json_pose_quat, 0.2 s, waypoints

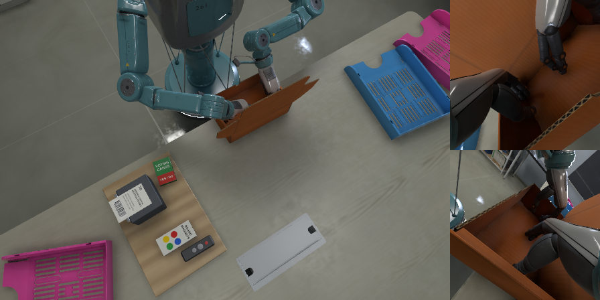R 530 -130 769, 2 -3 -100, 6 100 -3, 93, tips 17 -5 125, 21 105 125, 4 101 126. L 530 25 782, 10 13 -99, -99 9 -9, 27, tips 15 -26 124, 21 -67 125, 4 -68 126. Base. Camera 902 -426 1744, -28 18 -94, 55 84 0
{"right": {"position": [0.530, -0.130, 0.769], "rotation": [0.009, 0.028, 0.999, -0.014], "gripper": 0.093, "thumb": [0.017, -0.005, 0.125], "index": [0.021, 0.105, 0.125], "middle": [0.004, 0.101, 0.126]}, "left": {"position": [0.530, 0.025, 0.782], "rotation": [0.082, -0.674, 0.734, 0.012], "gripper": 0.027, "thumb": [0.015, -0.026, 0.124], "index": [0.021, -0.067, 0.125], "middle": [0.004, -0.068, 0.126]}, "base": [0.000, 0.000, 0.000]}

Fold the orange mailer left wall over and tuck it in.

{"right": {"position": [0.528, -0.145, 0.753], "rotation": [-0.002, 0.018, 0.998, -0.053], "gripper": 0.096, "thumb": [0.014, -0.042, 0.105], "index": [0.021, 0.106, 0.124], "middle": [0.005, 0.110, 0.126]}, "left": {"position": [0.535, 0.033, 0.783], "rotation": [0.083, -0.681, 0.727, 0.022], "gripper": 0.030, "index": [0.021, -0.068, 0.125], "middle": [0.002, -0.075, 0.127]}}
